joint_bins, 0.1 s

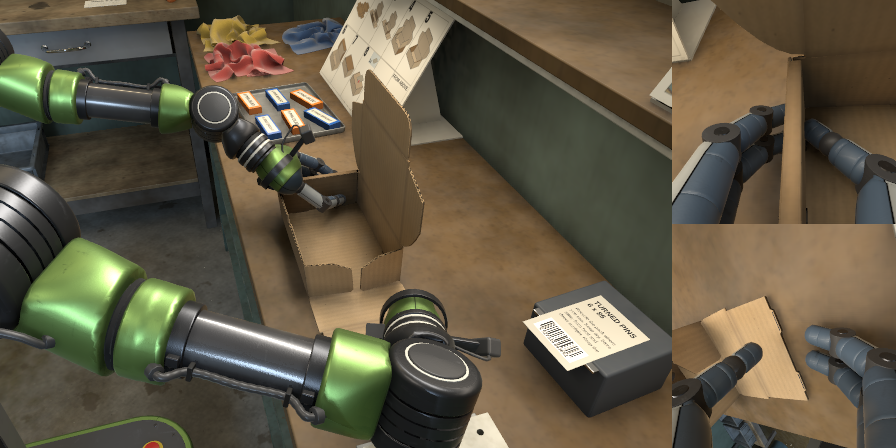R joints 27 13 66 71 -92 78, 545 -259 35, 19 49 -85, -31 -79 -52, 34, tips 0 -26 145, 12 25 146, -12 25 147. L joints -11 -7 87 43 -38 48, 573 116 28, 82 11 -57, -3 -97 -24, 4, tips 0 23 144, 12 0 147, -12 3 144. Torso joints 757. Base. Camera 343 -656 554, 23 77 -60, 96 -29 0

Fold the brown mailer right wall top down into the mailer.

128 128 128 128 128 128 70 128 128 128 128 128 128 128 128 128 128 128 128 128 128 128 0 128 128 128 128 128 128 128 128 128 128 128 128 128
